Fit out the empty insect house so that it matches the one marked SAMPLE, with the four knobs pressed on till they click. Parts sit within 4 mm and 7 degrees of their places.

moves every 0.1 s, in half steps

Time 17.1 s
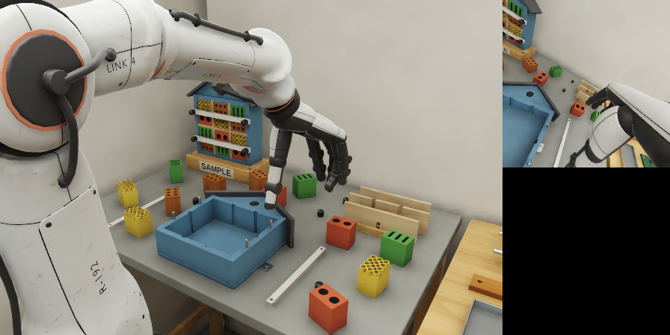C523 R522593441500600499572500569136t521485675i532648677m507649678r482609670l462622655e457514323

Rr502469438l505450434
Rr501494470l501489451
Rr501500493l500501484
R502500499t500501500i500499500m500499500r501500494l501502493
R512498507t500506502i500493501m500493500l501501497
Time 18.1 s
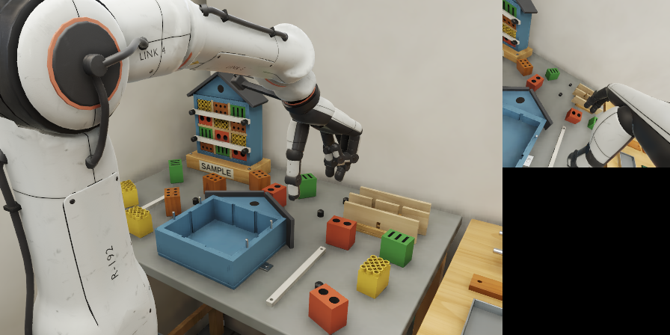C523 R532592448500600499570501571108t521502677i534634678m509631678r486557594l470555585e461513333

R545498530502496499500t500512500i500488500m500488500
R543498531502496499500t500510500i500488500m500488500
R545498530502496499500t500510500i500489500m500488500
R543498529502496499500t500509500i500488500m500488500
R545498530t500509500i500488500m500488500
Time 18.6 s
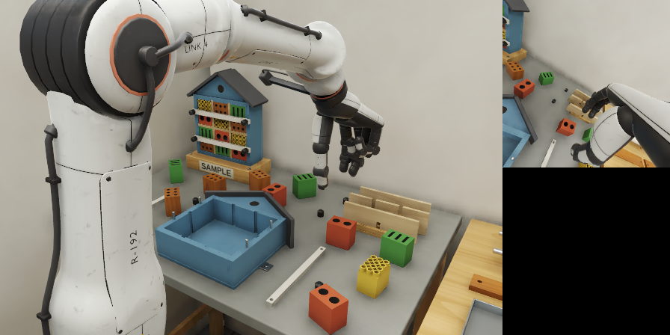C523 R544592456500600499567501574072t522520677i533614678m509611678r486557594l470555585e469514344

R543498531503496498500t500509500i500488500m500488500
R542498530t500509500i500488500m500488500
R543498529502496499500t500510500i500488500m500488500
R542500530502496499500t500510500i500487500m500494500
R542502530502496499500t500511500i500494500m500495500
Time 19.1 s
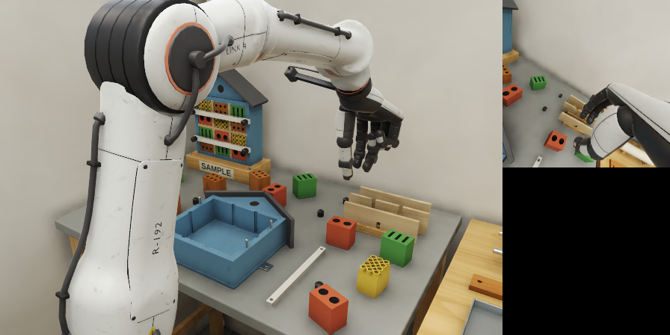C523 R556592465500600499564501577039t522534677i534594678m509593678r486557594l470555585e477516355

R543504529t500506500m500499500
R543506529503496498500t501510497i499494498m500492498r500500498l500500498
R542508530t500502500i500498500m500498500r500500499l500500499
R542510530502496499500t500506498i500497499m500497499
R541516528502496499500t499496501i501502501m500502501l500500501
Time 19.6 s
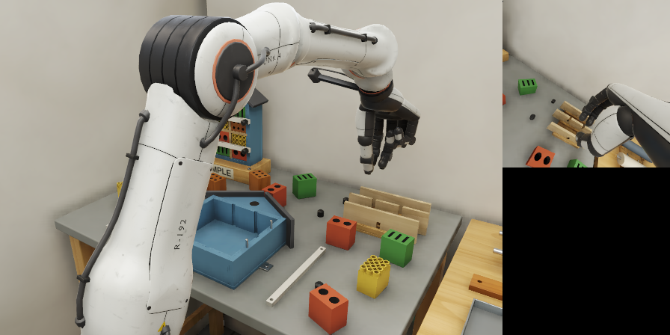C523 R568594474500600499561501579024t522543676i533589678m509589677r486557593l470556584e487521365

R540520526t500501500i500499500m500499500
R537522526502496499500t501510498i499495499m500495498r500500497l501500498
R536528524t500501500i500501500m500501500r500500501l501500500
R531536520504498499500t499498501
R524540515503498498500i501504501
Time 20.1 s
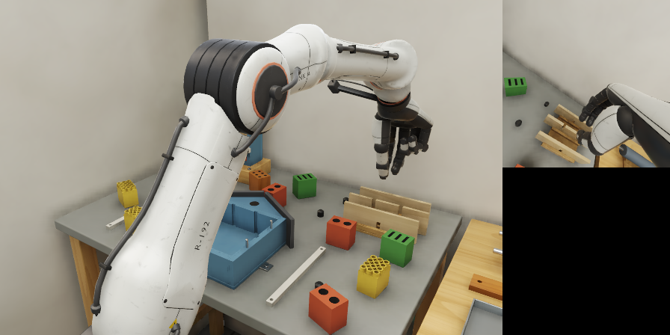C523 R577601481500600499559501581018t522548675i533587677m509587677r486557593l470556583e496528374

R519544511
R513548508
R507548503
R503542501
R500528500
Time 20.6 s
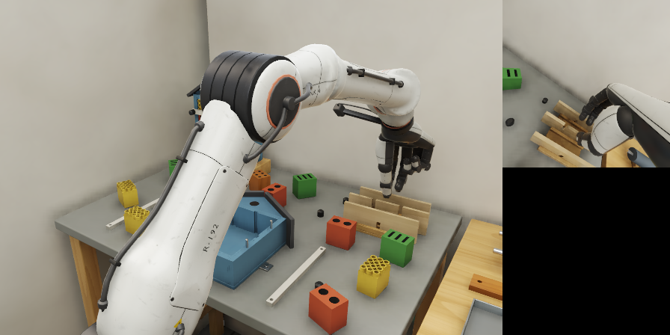C523 R582615484500600500558500581025t521544677i534590678m509590678r486557594l470556584e499532378

R499514498
hold
hold
R499498498500498500500
hold
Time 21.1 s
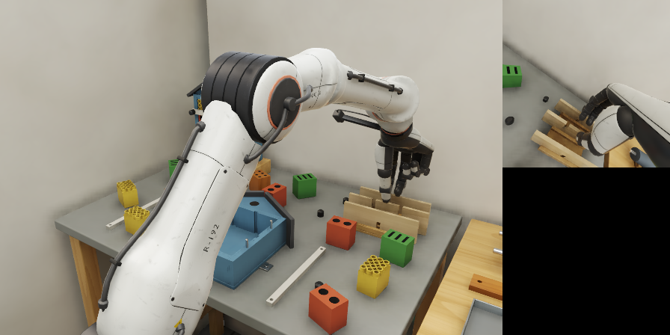C523 R581617484501600500558500582025t521544677i534590678m509590678r486557594l470556584e500532378

hold
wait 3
R499496496
R499494496
hold
hold
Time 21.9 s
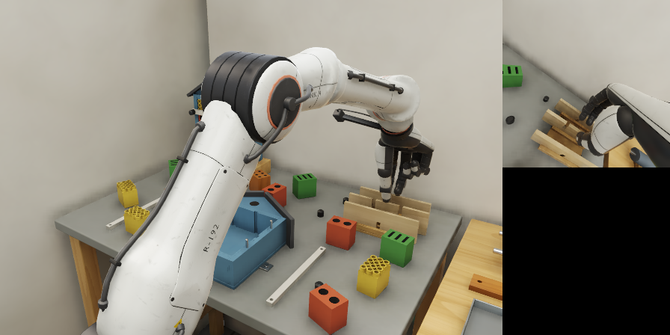C523 R581617484501600500557500582025t521544677i534590678m509590678r486557594l470556584e500532378

R498510497501500502500t500502500i500499500
R498520497t500506500i500495500m500496500
R498528497
R498530497t500505500i500495500m500496500
R499524498t500504500i500495500m500496500
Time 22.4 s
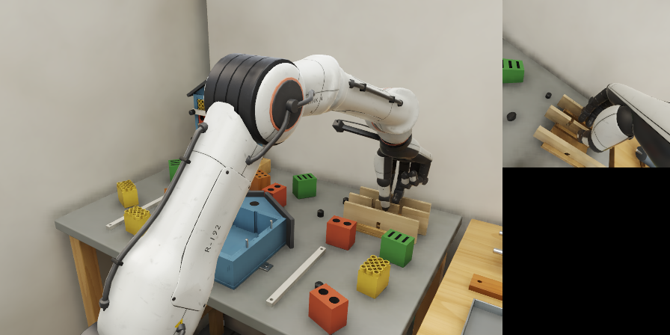C523 R581623484500600500557500582014t521550677i534584678m509585678r486557594l470556584e500533378

R501512497t500504500i500495500m500496500
R501504497t500504500i500494500m500496500
Rt500504500i500494500m500496500
Rt499500500i500499500m500496500
Rt500500499m500496500
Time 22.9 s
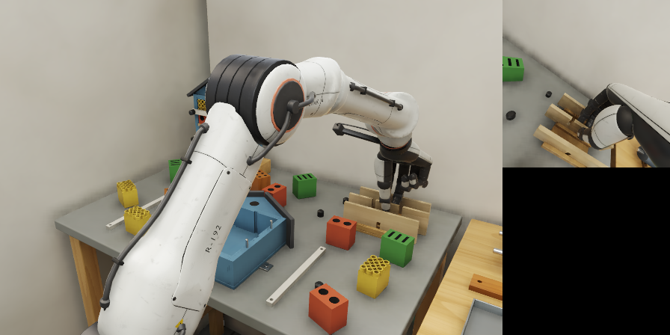C523 R581624484500600500557500582006t521552677i534579679m509579678r486557594l470556584e501533379

Rt500500499m500499500
Rt501512497i498492498m500497498r500500498l500500499
Rt502523493i497488496m500493496r500500496l500500496
Rt503529489i497485494m499488494l501500496
R499494498i497485494r500500496l501501496
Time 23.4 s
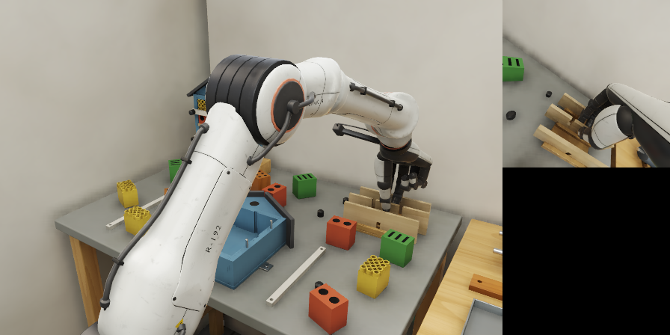C523 R581625484500600500557500582002t521555676i534578678m509579677r486557590l470556581e501533379

R499480498t503527490r499500496l501501496
R496458498r499500496
R489432495r500501496l500501497
R477414491r500501496l500501497
R449414486
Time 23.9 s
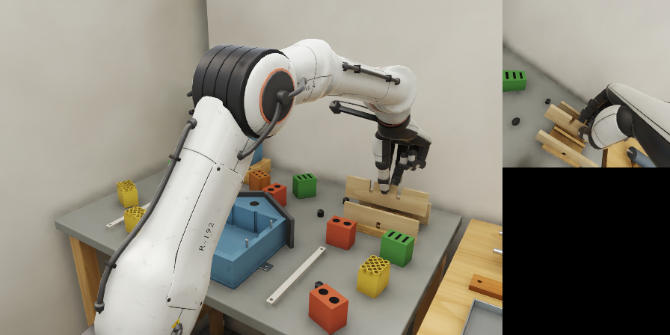C523 R577609483500600501558499582002t521555676i534578678m508579678r486558584l470558576e497530375

R418428478t503526490r500501496l500501497
R399450472
R388466470
R385482469498500501500r499502498l500501499
R382490468
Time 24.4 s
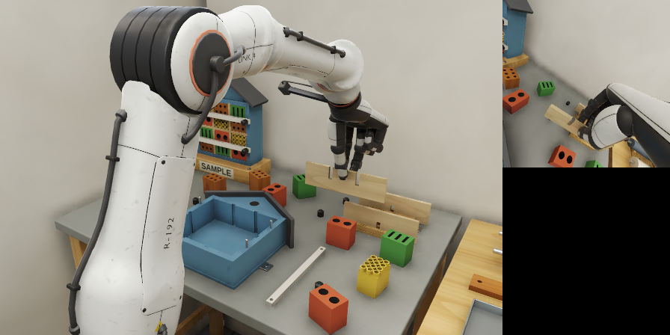C523 R549599476501600501558498582002t521555676i534578678m508579678r486560580l469559573e480518361

R384496467
R383498470
R382500468
R381500467
R382500468
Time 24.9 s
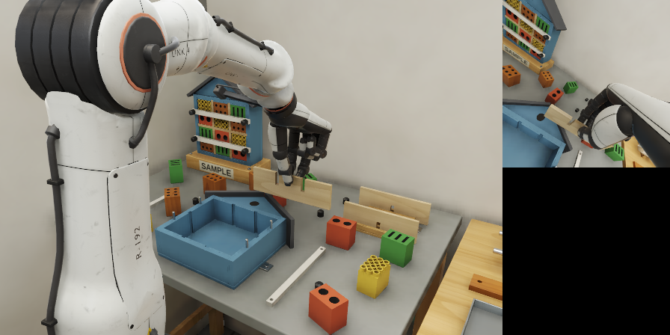C523 R517599468501600502558498581002t521555676i534578678m508579678r486560580l469559572e467513344

R382502468
R382506468
R387508468
R397512473
R412518477
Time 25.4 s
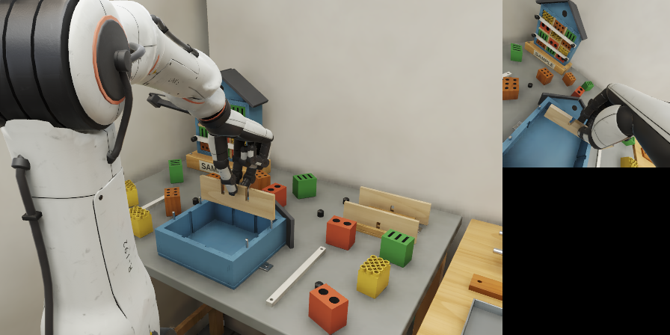C523 R487601461501600502558498581002t521555676i534578678m508579678r486560580l469559572e463513331

R440526483
R469528490
R489520495
R497510499
hold
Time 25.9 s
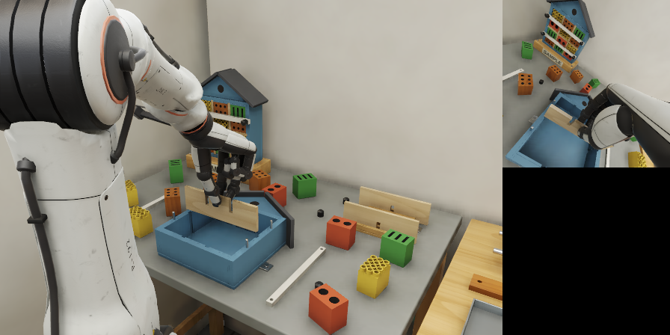C523 R481606459500600501558499582002t521555676i534578678m508579678r486560580l469559572e463513330

R501500497
hold
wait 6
R503500498
hold
hold
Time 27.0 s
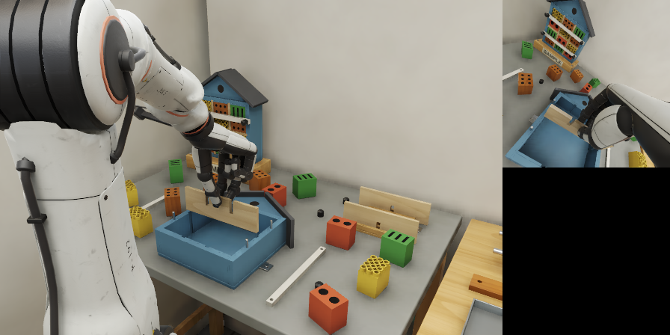C523 R481607459500600500558500582002t521555676i534578678m508579678r486560580l469559572e463513330

hold
R501498497501502497500
R501498497499504491500
R501500497499502491500
R502502499499500496500t503525490i496484494m500488494r500501499
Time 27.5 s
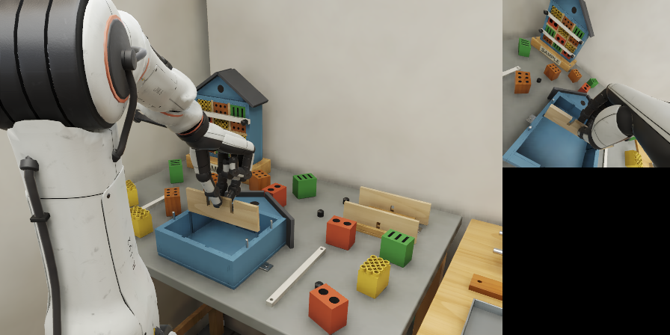C523 R481607459505600500559497581002t521555676i534578678m508579678r486560580l469559572e463513330

R502506499
R500508500
R501508497
R501506497
R500502500
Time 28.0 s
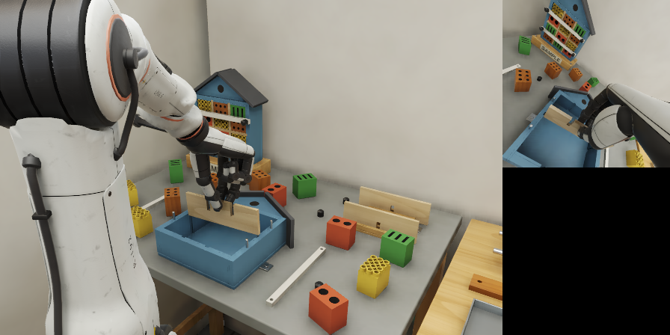C523 R481609459505600500559497581002t521555676i533578678m509579677r486561579l469559572e463513331

R497500502
R497500499
R499502498502500503500
R502504499503500505500
R503506498503500505500
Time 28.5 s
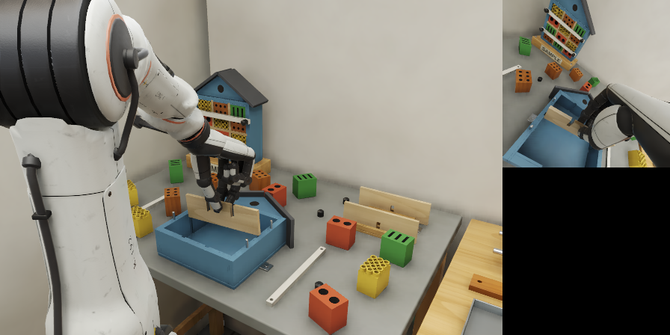C523 R481610459503600501559497581002t521555676i533577678m509579677r486561579l469559572e463513331

R502508496503502505500
R502508496
R502508496501500502500
R503504498
hold
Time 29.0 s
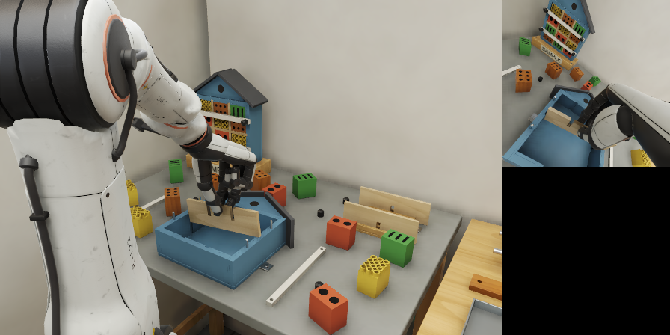C523 R482612459502600502559498581002t521555676i533577678m509578677r486561579l469559572e463513331

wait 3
R501498497
hold
hold
Rt504526490
hold
hold
R502496499
R502492499
R502490499
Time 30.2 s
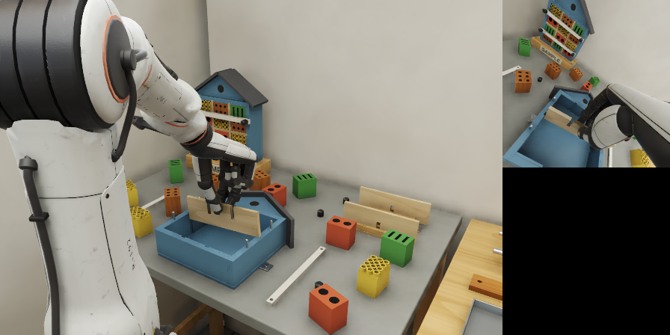C523 R482610459502600502559497580002t521555676i533577678m509578677r486561579l469559572e463513331

R501488497
R501488497
R500488500
R500488500
R501488497
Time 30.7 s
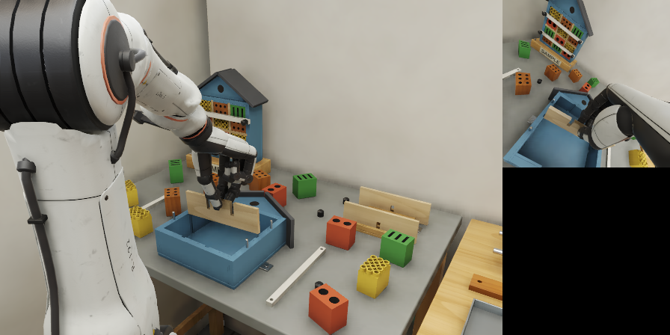C523 R481608459501600502559498580002t521555676i533577678m510579677r486561579l469559572e463513330

R501488497
R502488499
R502486499
R502486499
hold
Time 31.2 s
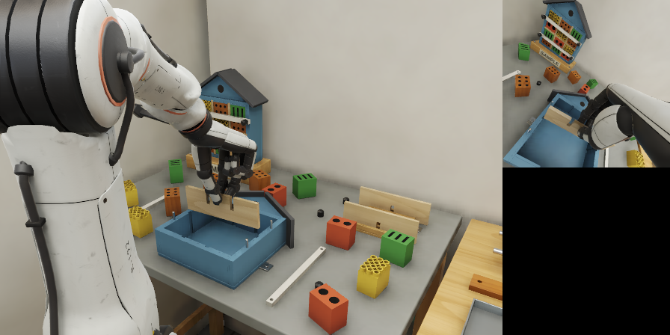C523 R482605459501600502559497580002t521555676i533577678m510579677r486561579l469559572e463513329

R501496497
hold
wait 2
R502502499502500503500t505525491m498488494
R503504498504502507500
R503504498506502508500
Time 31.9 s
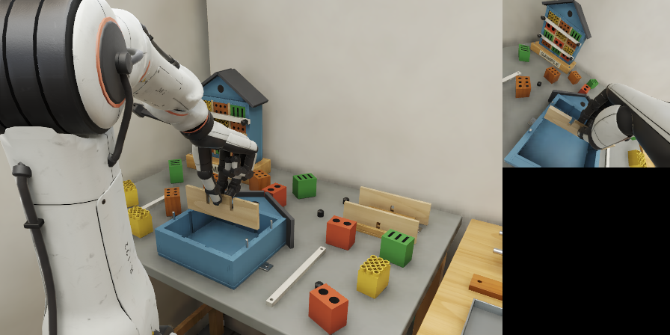C523 R482605459499600504560498580002t521555676i533577678m508578677r486561579l469559572e463513328

R503504498507502507500
R503504498506502508500
R503504498506500508500
R503502498
R502502496
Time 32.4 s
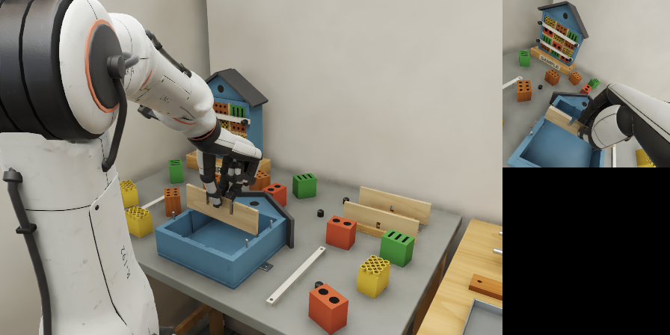C523 R482607459493599508560498580002t521554676i533577678m508578677r486561579l469559572e463514326

hold
hold
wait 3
R500496500
R502494499
R502494499
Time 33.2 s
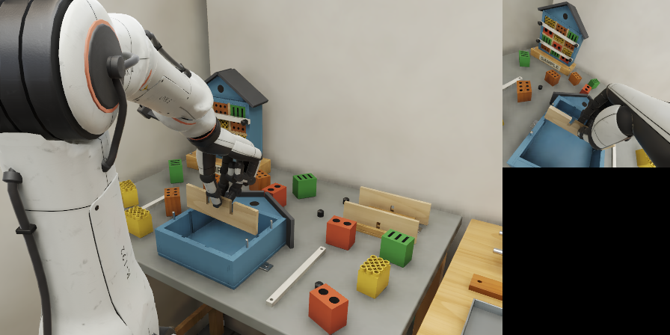C523 R482607459493599508561498580002t521554676i533577678m508578677r486561579l469559572e463514326

hold
hold
R501498497
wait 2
R500498500499500498500
R500500500498500497500
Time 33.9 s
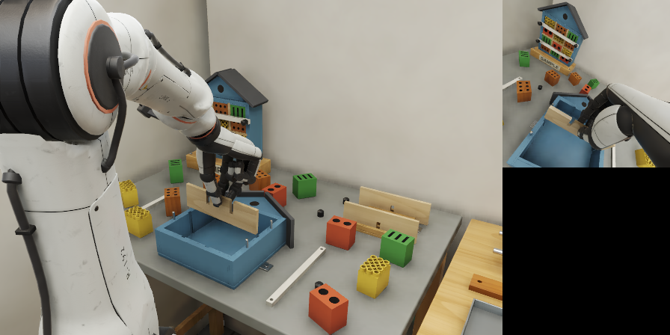C523 R482606459493599508561498580002t521554677i533577678m508578677r486561579l469559572e463514326

R499500498498500497500
R499500498498498497500
R499500498498498497500
R500502500498500497500
hold
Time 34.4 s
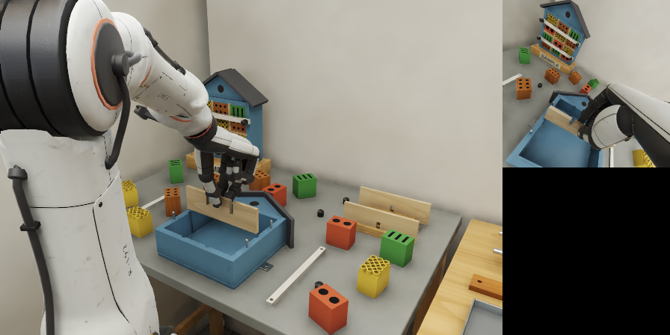C523 R482607459496600506560497580002t521554676i533577678m508578677r486561579l469559572e463513327

hold
R501500497
hold
hold
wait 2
R502498499498500497500
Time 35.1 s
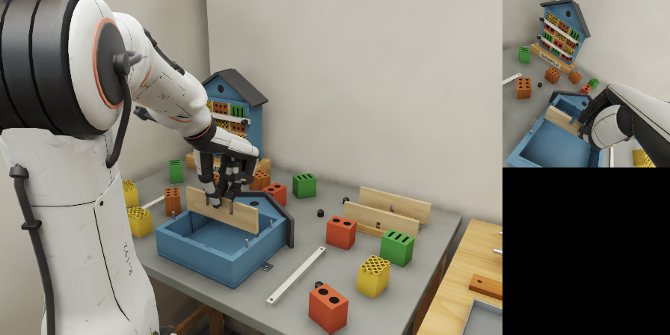C523 R481607459497600506560498580002t521554677i533577678m508578677r486561579l469559572e463513328

R500496500496500493500
R497498499496500493500
R499500498
R502504499
R502506499
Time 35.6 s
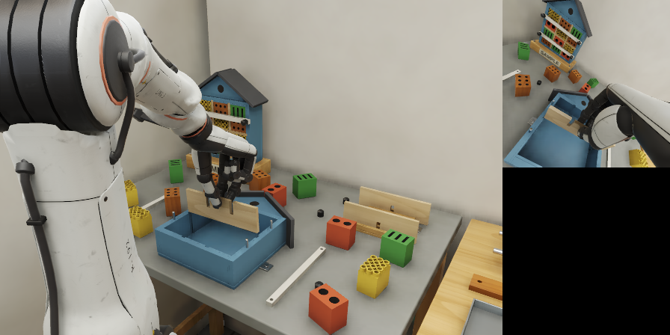C523 R481607459501600503560497580002t521554677i533577678m508578677r486561579l469559572e463513329

R501506497
R501506497
R500504500
R497502502
hold
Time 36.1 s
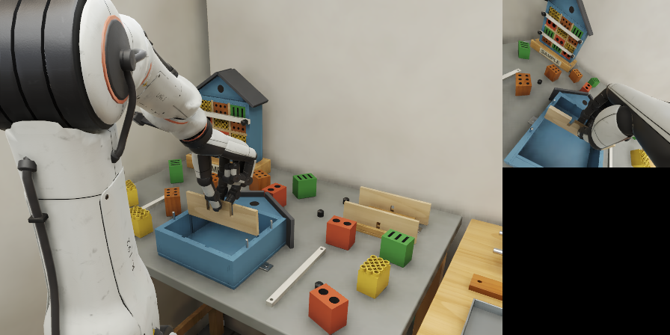C523 R481609460500600503560497580002t521554676i533577678m508578677r486561579l469559572e463513330

R501502497501500502500
R502506496502500503500
R505506497503500505500
R505506497505500504500
R504508495t504525491i497484493m500489495
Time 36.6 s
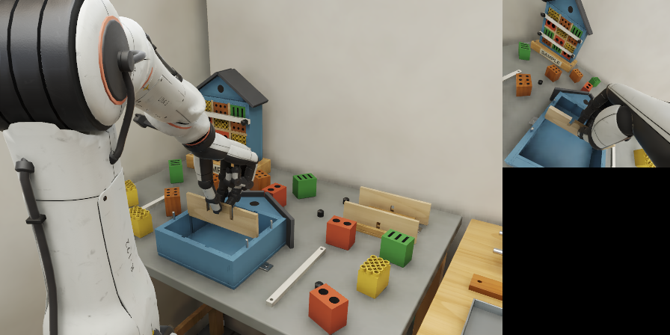C523 R481611459498600505560497580002t521554676i533577678m508578677r486561579l469559572e463513329

R502506496501500502500
hold
hold
hold
R502500499
R502504499
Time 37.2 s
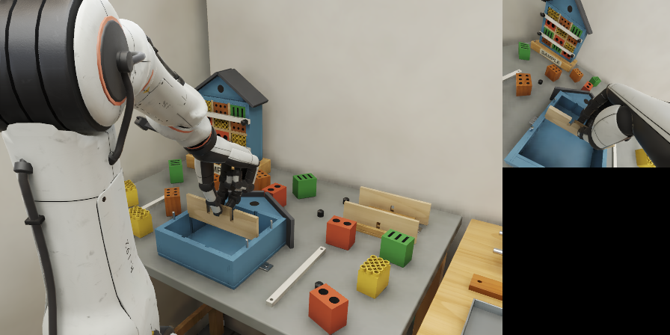C523 R482612459497600506560497580002t521554677i534577678m509578677r486561579l469559572e463513329

R501508497
R501510497
R502510499
R502510499
R501510497
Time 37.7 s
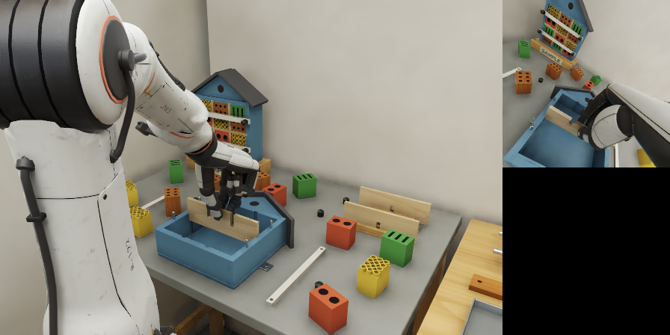C523 R482615459497600505560497580002t521554677i534577678m509578677r486561579l469559572e463513330

R501510497
R502510499
R502510499
R501510497
R501510497
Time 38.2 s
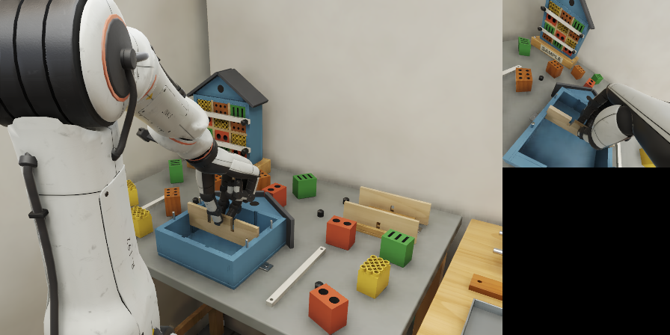C523 R482618459497600505560497580002t521554677i534577678m509578677r486561579l469559572e463513332

R502510499
R500510500
R499508498
R501508497
R502510499
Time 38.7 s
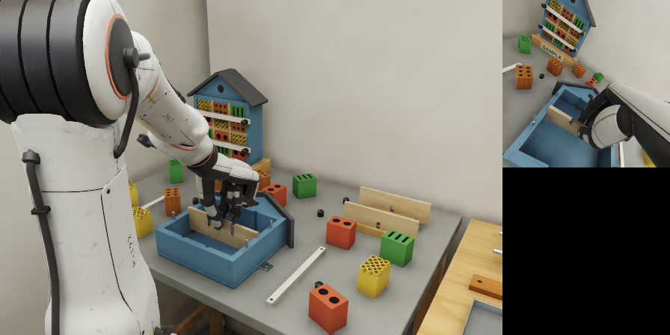C523 R482621459497600506560497580002t521554677i534577678m509578677r486561579l469559572e463513333

R502512499
R501510497
R501510497
R501508497
hold
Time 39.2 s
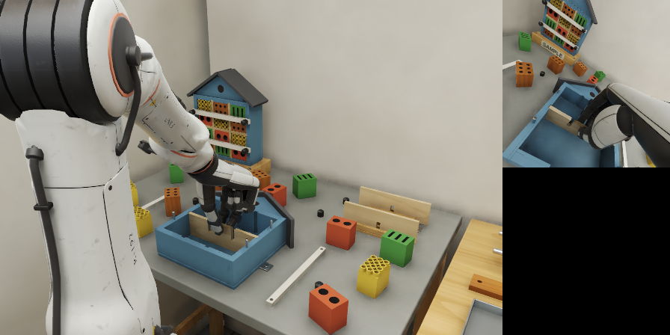C523 R482624459497600506560497580002t521554677i534577678m509578677r486561579l469559572e463513335

hold
Rt502513496i498492497m499494497
R502498499t500499500i500499500m500499500
Ri500501500m500501500
R502494499t500499500i500502500m500502500
R501480497t500499500i500502500m500503500
R502464499t500498500i500503500m500503500
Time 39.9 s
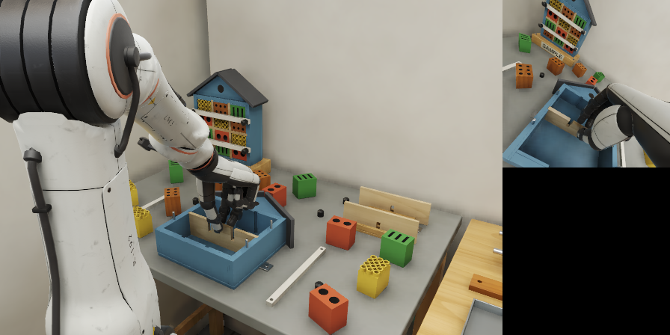C523 R482621459497600506560497580008t521551677i534580678m509581678r486561579l469559572e463513334

R512454499t500492500i500509500m500508500r500500504l501497503
R530454502t500492500i500510500m500508500r500498505l501497505
R559462506r500497510l501497508
R588474508497498499500l501499506
R606482511r500500505l501499504
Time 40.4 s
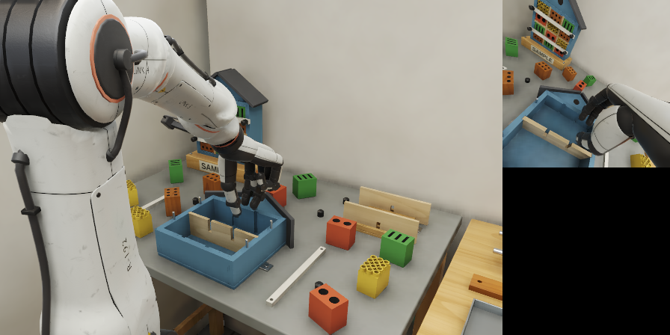C523 R497611461497600504559498581025t521543677i534590678m509590678r486558589l470556581e463513332

R614486512499500498500r500500503l500500502
R613494510r500500503l500500503
R616496511499500496500
R618498510r500499502l501500502
R616498511499500496500
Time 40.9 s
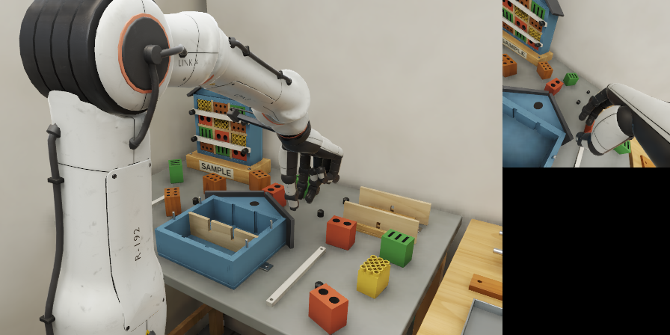C523 R528610464497600503559499581025t521543677i534590678m509590678r486557593l470555584e468514344

R615498509
R613500510501500497500
R615502509501500497500
R616502511499500496500
R613504510499500496500
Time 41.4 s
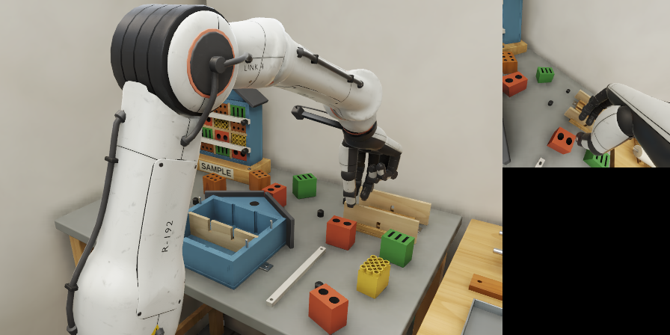C523 R560610467498600501558500582025t521543677i534590678m509590678r486557594l470555584e481518358

R608508509
R595512508501500497500
R577516506499500496500
R547522505
R520526501
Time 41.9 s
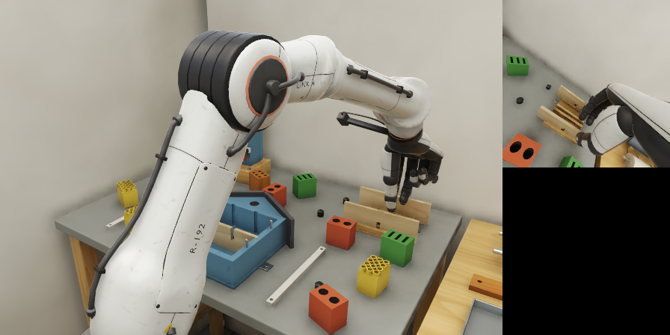C523 R580615469499600500557501582025t521543677i534590678m509590678r486557594l470555584e495525368

R503518501
R499510498
hold
hold
hold
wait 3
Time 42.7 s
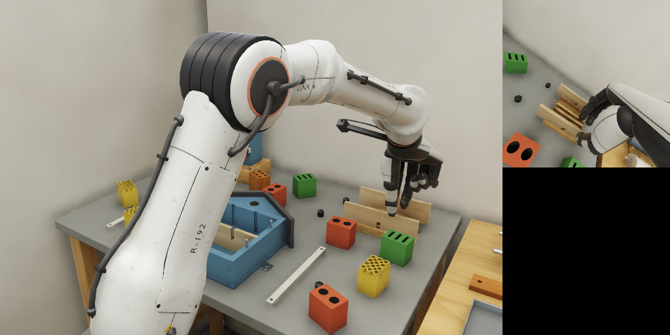C523 R580617469500600500558500582025t521543677i534590678m509590678r486557594l470555584e495525368

hold
R497498499
hold
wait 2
R496508498t500506500i499493500m500495500
R494520499
